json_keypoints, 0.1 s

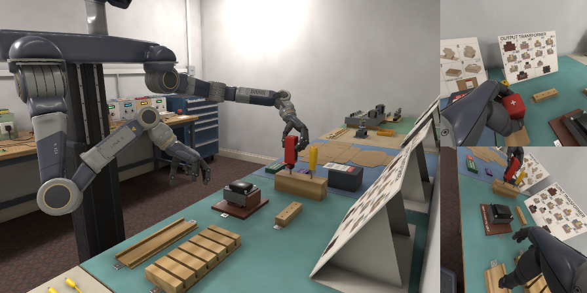R 330 76 142, -1 0 -100, 71 71 0, 88, tips 15 -5 124, 24 98 125, 6 99 126, -10 41 66, -21 39 59. L 487 496 190, -1 -57 -82, -100 2 0, 36, tips 15 -19 124, 21 -70 125, 4 -70 125, -13 -70 122, -28 -67 109. Base. Camera 934 -541 479, -59 77 -25, 79 61 -2
{"right": {"points": [330.7, 76.4, 262.5, 291.6, 38.4, 142.7, 368.0, 114.6, 142.2], "thumb": [14.6, -4.6, 124.4], "index": [23.8, 97.9, 125.4], "middle": [6.0, 98.7, 125.7], "ring": [-9.9, 40.6, 65.7], "little": [-21.4, 38.8, 59.1]}, "left": {"points": [488.1, 564.3, 287.9, 458.5, 496.2, 189.5, 514.8, 495.0, 189.5], "thumb": [15.4, -19.0, 124.3], "index": [20.9, -70.2, 125.4], "middle": [3.9, -70.4, 125.4], "ring": [-12.8, -70.1, 121.8], "little": [-27.6, -66.7, 109.1]}, "base": [0.0, 0.0, 0.000]}

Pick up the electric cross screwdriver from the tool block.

{"right": {"points": [330.7, 76.3, 262.5, 291.6, 38.2, 142.7, 368.1, 114.5, 142.2], "thumb": [14.7, -5.2, 124.4], "index": [23.8, 97.7, 125.4], "middle": [5.9, 98.5, 125.7], "ring": [-10.0, 40.7, 65.7], "little": [-20.8, 38.9, 58.7]}, "left": {"points": [488.0, 564.0, 308.6, 465.9, 495.7, 210.2, 507.0, 494.8, 210.2], "thumb": [18.2, -54.0, 113.3], "index": [19.9, -50.2, 119.4], "middle": [3.9, -59.4, 121.4], "ring": [-11.9, -64.8, 120.6], "little": [-27.5, -66.5, 109.1]}, "base": [0.1, 0.0, 0.000]}
